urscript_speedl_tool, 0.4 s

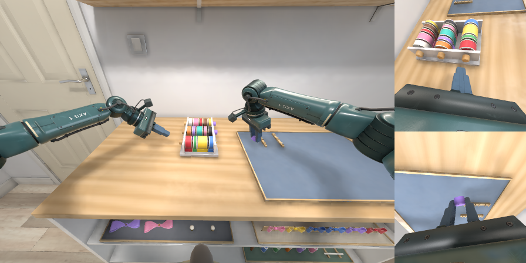R 249 326 455, 29 95 10, -31 0 95, 23. L -134 319 471, 72 67 20, -1 30 -95, 0. Base. Head 1 33. Camera 1191, 0 55 84, 100 0 0

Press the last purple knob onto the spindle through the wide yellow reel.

speedl(in_tool([0.057, 0.028, -0.045, 0.04, 0.67, 0.23]), a=5) # right
rq_move(255) # right
speedl(in_tool([0.000, 0.000, 0.000, 0.00, 0.00, 0.00]), a=5) # left
rq_move(254) # left
set_base([0.000, 0.000, 0.000])
set_head([0.00, 0.00])
